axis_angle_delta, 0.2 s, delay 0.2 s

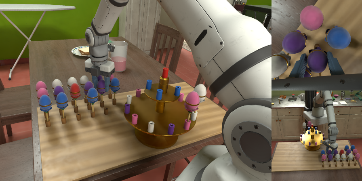R 664 -193 115, 3 -10 -99, -94 -34 0, 44. Base. Camera 77 297 535, 55 -68 -49, -75 -66 7

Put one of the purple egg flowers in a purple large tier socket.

position: 0.0 -0.1 0.6; rotation: -0.16 -0.91 0.39 0.1; gripper: 3.4
base: 0.0 0.0 0.0
